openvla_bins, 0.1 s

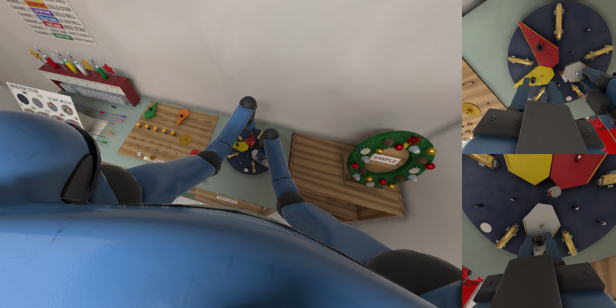R 176 20 931, -1 45 89, 54 -75 38, 27. L 75 -112 902, 0 45 89, 65 68 -34, 38. Base. Camera 880, 0 -45 -89

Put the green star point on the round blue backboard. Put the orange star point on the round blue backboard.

128 126 124 128 128 128 73 128 128 128 128 128 128 104 128 128 128
